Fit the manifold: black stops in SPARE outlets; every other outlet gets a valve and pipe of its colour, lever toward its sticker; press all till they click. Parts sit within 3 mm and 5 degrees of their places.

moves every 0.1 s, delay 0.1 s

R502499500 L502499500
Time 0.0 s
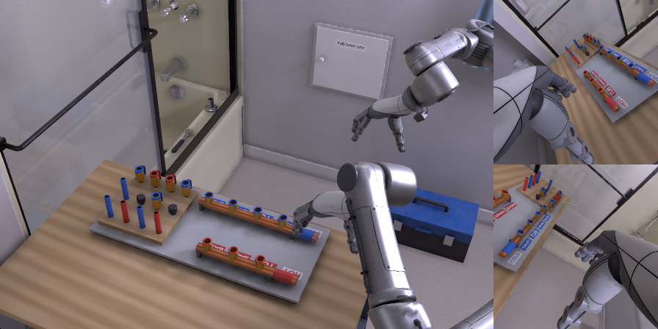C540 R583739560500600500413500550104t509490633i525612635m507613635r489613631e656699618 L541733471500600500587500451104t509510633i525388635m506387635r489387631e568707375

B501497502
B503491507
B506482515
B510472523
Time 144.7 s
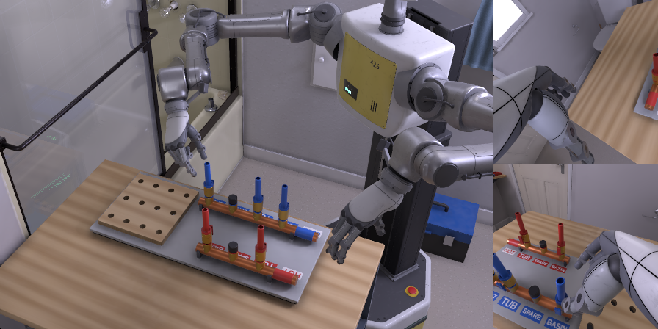C540 R465764565547587484464502407037t513514634i516587636m507547580r489543571e464722684 L556732468500600500585500552104t509510633i525388635m506387635r489387631e664685491

R501521507
R501511503500500500500
hold
hold
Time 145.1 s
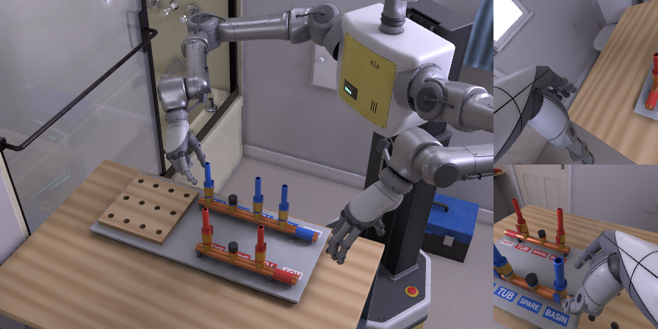C540 R465770566547587484464502407037t513514634i516587636m507547580r489543571e465726686 L556732468500600500585500552104t509510633i525388635m506387635r489387631e664685491

R500499502
hold
R501501501t501503500i500498500
R506509500t501506500i500495500
R511518498500501500500t501505500
R513521497i500495500
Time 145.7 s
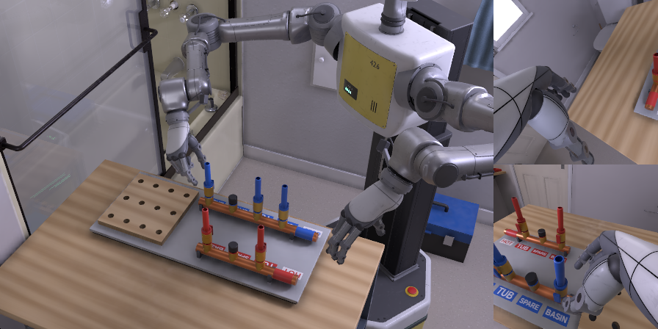C540 R466773566547587484464503407032t513518634i516584636m507547580r489543571e465728685 L556732468500600500585500552104t509510633i525388635m506387635r489387631e664685491

R512519498t500502500i500494500
R508514499t500502500i500494500
R505508500t501503500i500494500
R503503501t501504500i500494500
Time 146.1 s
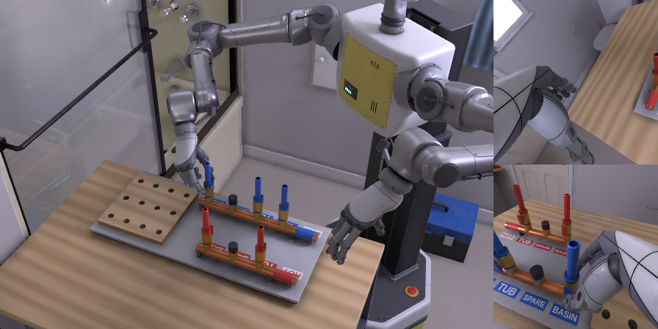C540 R470780564547587484464503407027t514520634i516579636m507547580r489543571e465732685 L556732468500600500585500552104t509510633i525388635m506387635r489387631e664685491

Rt501504500i500494500
Rt501504500i500498500
Rt501505500
Rt501508499i501490498
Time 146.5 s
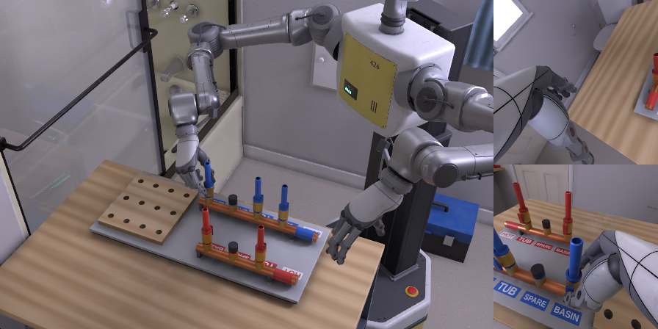C540 R471781564547587484464503407021t514524634i516575636m507547580r489543571e466733685 L556732468500600500585500552104t509510633i525388635m506387635r489387631e664685491

Rt502521494i503475492m500500497r500501498
Rt503534488i506463485r500500497
Rt504537486i507461483m500500496
Rt504537486i507461483m500500497r500500497
Rt504537486m500500497r500500497
Rt503537486m500500497r500500497
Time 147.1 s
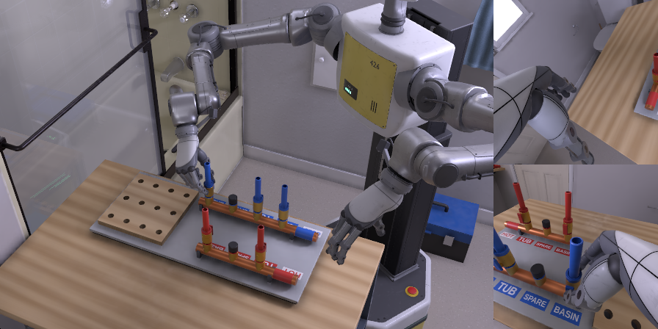C540 R471781564547587484464503407018t515526634i516573636m507547575r489544567e466733685 L556732468500600500585500552104t509510633i525388635m506387635r489387631e664685491

Rt503537486m500500497r500501497
R501499501500501500500t504536486m500500497r500501497
R501498501499505500500t504536486m500500497r500501497
R501498502499509500500t504537486m500500497r500501497
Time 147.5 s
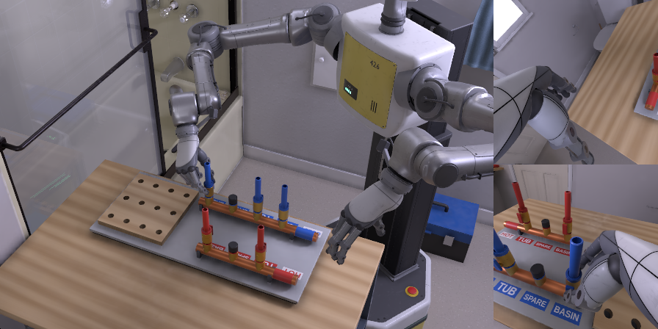C540 R471781564547587482461502408018t515526634i517573636m507547571r489545563e466733685 L556732468500600500585500552104t509510633i525388635m506387635r489387631e664685491

R502499502500509500500t504537486m500500497
R502499501500508500500t504537486m500501498r500501498
Rt504536486m500501498r500501499e500500500
Rt504537486
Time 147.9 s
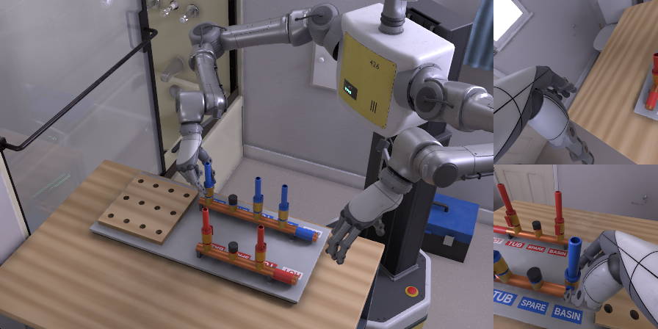C540 R471781564544587478451502413018t515526634i518573636m507548568r489546560e466735687 L556732468500600500585500552104t509510633i525388635m506387635r489387631e664685491

R502499500500497500500t504537486
R502499500500495500500t504537486
R502499500500496500500t504537486
Rt504537486
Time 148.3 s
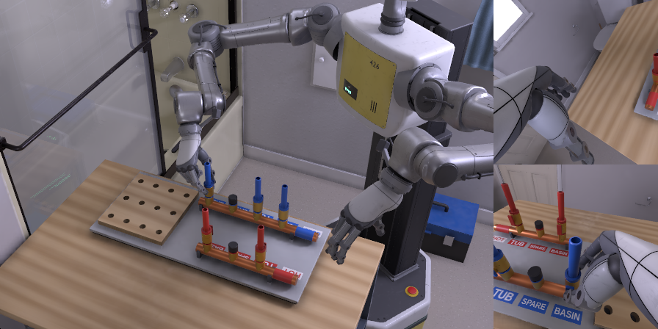C540 R471781564545587480456502410018t515526634i517573636m507548567r489546560e466733686 L556732468500600500585500552104t509510633i525388635m506387635r489387631e664685491

Rt504537486
Rt504537486
Rt504537486
R502499501500503500500t504537486
R502499501500507500500t504537486
R502499501499507500500t504537486
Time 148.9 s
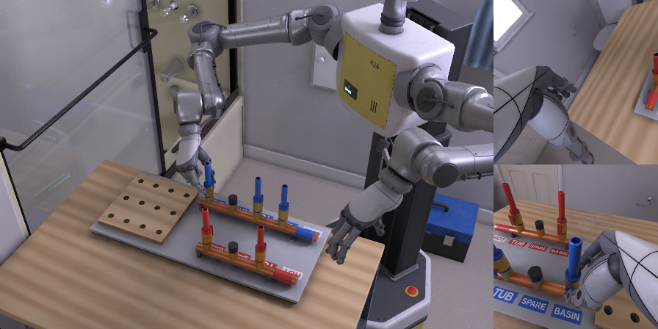C540 R471781564545587479454502411018t515526634i517573636m507548567r489546560e466733687 L556732468500600500585500552104t509510633i525388635m506387635r489387631e664685491

R503499501499506499500t504537486
R503499500500504499500t504537486
Rt504537486
R502499500500497500500t504537486
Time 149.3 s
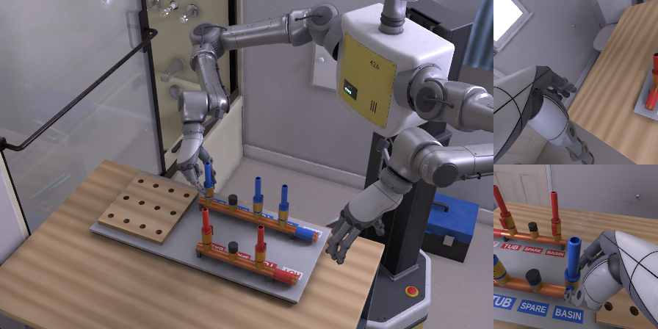C540 R471781564543587475447502415018t515526634i518572636m507548567r489546560e467736688 L556732468500600500585500552104t509510633i525388635m506387635r489387631e664685491

R502499500500494500500t504537486
Rt504537486
Rt505537486
Rt505537486i506462483
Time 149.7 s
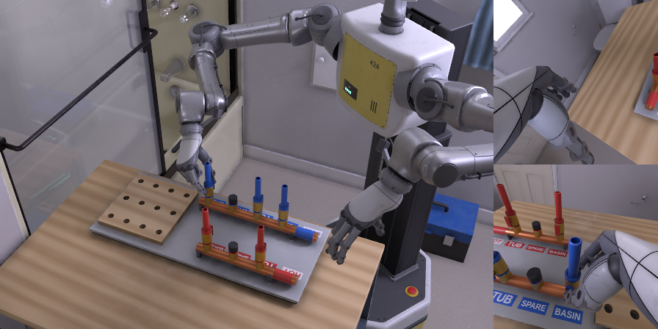C540 R471781564545587478452502413018t515526634i517573636m507548567r489546560e466734687 L556732468500600500585500552104t509510633i525388635m506387635r489387631e664685491

Rt505537486
Rt503529491i504470489
Rt501510498i502490498
Rt500499500i501500500
R501500501500500500500i501501500
hold
Rt500500499i501501500
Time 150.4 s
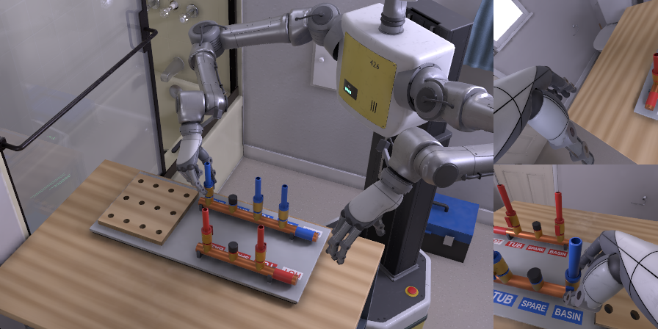C540 R471781564544587478452502412022t514524634i517575636m507548567r489546560e466734687 L556732468500600500585500552104t509510633i525388635m506387635r489387631e664685491

R501499501t500498500i501502500
Rt499495500i500506500m500499504r500499503
R501499501t499493500i500509500m500499506r500498506
Rt499492500i499510500m500500508r501497507
Rt499494500m500500507r500498507
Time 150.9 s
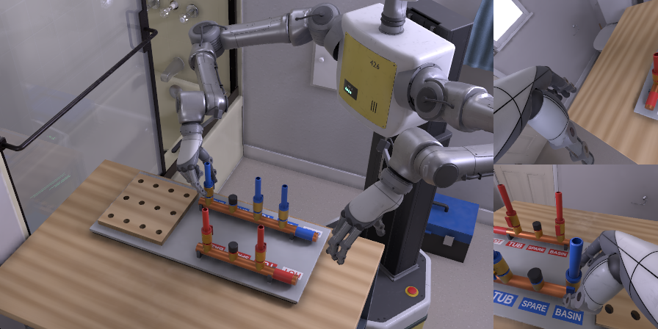C540 R471781564545587478452502412030t513518634i517582636m507547572r489545564e466734687 L556732468500600500585500552104t509510633i525388635m506387635r489387631e664685491

Rm500500506r500499505
Rt500499500m500499504r500500504
hold
Rm500500501
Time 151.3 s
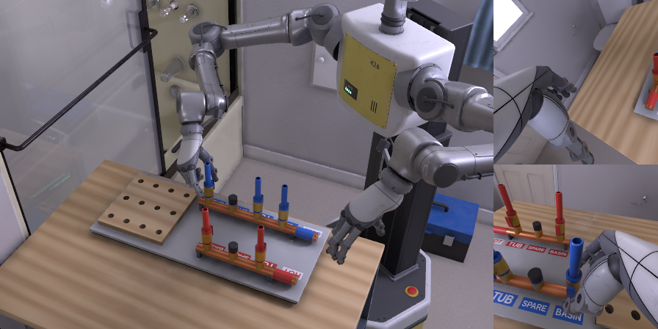C540 R471781564545587478452502412037t513514634i516587636m507547580r489543571e466734687 L556732468500600500585500552104t509510633i525388635m506387635r489387631e664685491

hold
hold
Rm500500501
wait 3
R499496502
R496491503
R493484505
R490477507
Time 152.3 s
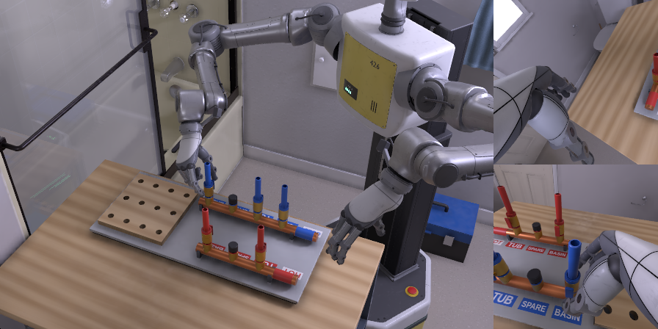C540 R470780564545587478452502412037t513514634i516587636m507547580r489543571e466733687 L556732468500600500585500552104t509510633i525388635m506387635r489387631e664685491

R487468508e497476505
R487460509e497472505
R488453508e497470503
R491452506
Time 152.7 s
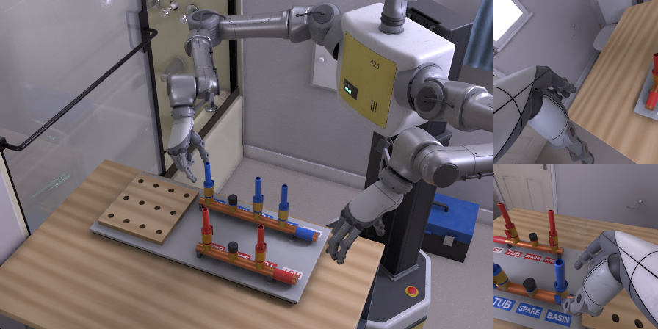C540 R465767567544587477452502413037t513514634i516587636m507547580r489543571e465724690 L556732468500600500585500552104t509510633i525388635m506387635r489387631e664685491

R494453504
R496458504
R498469503
R499482502
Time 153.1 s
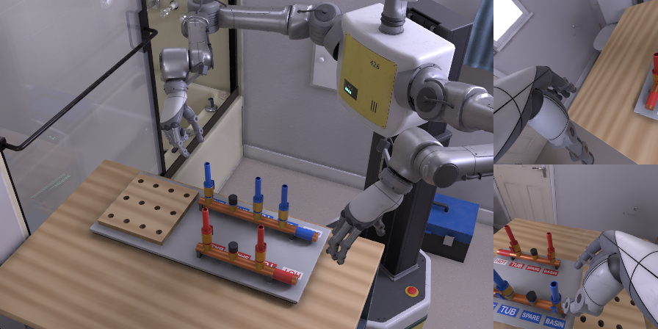C540 R462747569544587478452502412037t513514634i516587636m507547580r489543571e464713691 L556732468500600500585500552104t509510633i525388635m506387635r489387631e664685491

R500492502
hold
hold
hold
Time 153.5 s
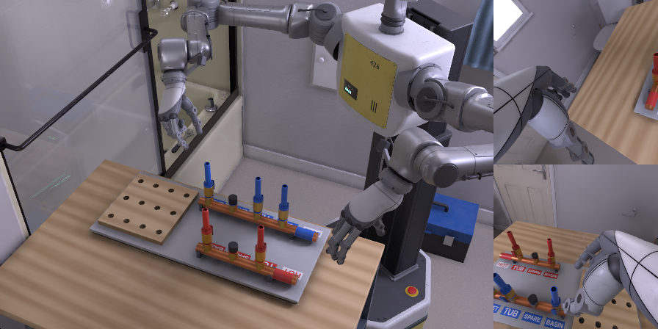C540 R461742569544587478452502412037t513514634i516587636m507547580r489543571e464710691 L556732468500600500585500552104t509510633i525388635m506387635r489387631e664685491

hold
hold
hold
hold
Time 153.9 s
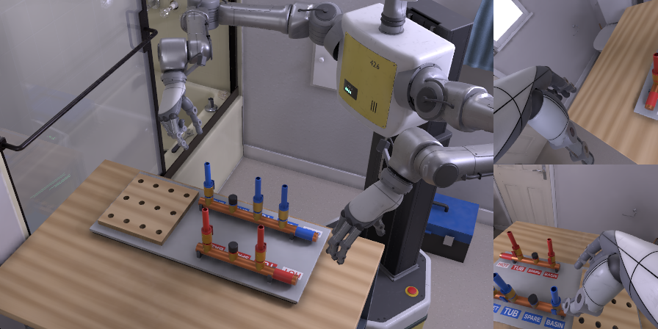C540 R461742569545587478452502412037t513514634i516587636m507547580r489543571e464710691 L556732468500600500585500552104t509510633i525388635m506387635r489387631e664685491

R500499501
hold
hold
hold
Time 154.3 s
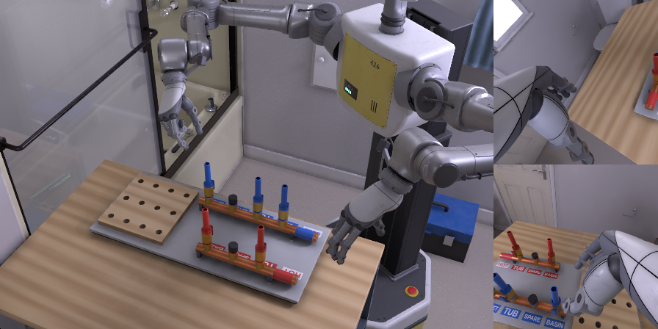C540 R461742569545587478452502412037t513514634i516587636m507547580r489543571e464710690 L556732468500600500585500552104t509510633i525388635m506387635r489387631e664685491

done
